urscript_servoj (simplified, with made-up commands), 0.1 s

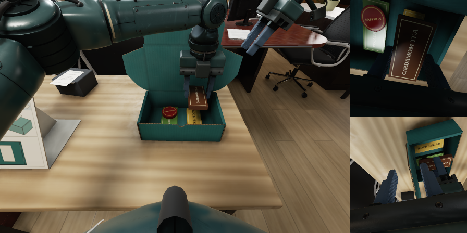R joints 111 36 -92 58 -57 96 -61, 567 -215 235, 1 43 -90, -100 3 1, 40. L joints 107 -3 -98 63 109 -90 64, 490 -68 127, 0 1 -100, -2 -100 -1, 54. Torso joints 263. Base. Head 0 44. Camera 111 0 395, 72 0 -69, 0 -100 0
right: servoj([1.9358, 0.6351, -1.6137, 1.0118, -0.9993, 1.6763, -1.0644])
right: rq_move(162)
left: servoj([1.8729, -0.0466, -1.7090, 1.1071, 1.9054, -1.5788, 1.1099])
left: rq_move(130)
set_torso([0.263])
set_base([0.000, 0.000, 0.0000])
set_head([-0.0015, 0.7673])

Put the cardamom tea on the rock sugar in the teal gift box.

left: servoj([1.8394, -0.0413, -1.7227, 1.1288, 1.8803, -1.5477, 1.1214])
left: rq_move(153)
set_head([0.0003, 0.7675])
